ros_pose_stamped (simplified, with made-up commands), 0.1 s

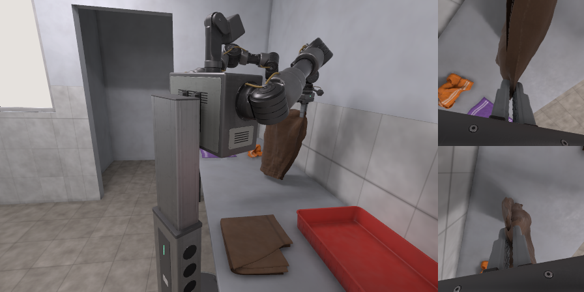R 643 -66 470, 7 4 -100, -100 -3 -7, 7. L 637 160 483, 7 0 -100, -100 -3 -7, 7. Base. Camera -460 -658 638, 62 73 -30, 77 -64 4
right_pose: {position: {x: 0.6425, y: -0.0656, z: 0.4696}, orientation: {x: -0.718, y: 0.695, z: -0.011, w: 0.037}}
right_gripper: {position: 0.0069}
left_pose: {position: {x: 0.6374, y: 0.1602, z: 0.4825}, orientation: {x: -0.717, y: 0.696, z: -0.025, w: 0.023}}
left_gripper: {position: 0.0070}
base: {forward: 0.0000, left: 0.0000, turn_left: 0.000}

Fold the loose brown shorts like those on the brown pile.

right_pose: {position: {x: 0.6420, y: -0.0661, z: 0.4904}, orientation: {x: -0.717, y: 0.696, z: -0.012, w: 0.037}}
right_gripper: {position: 0.0041}
left_pose: {position: {x: 0.6363, y: 0.1604, z: 0.5033}, orientation: {x: -0.717, y: 0.696, z: -0.026, w: 0.024}}
left_gripper: {position: 0.0048}
